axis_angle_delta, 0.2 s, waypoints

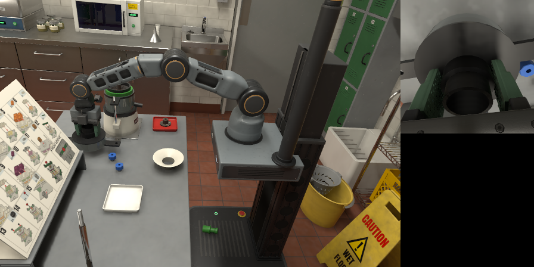R 678 16 911, 0 0 -100, -100 7 0, 57. Base. Camera 356 991 1555, -10 -84 -54, -99 6 9

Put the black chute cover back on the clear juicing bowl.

position: 0.1 -0.5 5.4; rotation: 0.01 0.01 -1.00 11.7; gripper: 4.7
base: 0.0 0.0 0.0
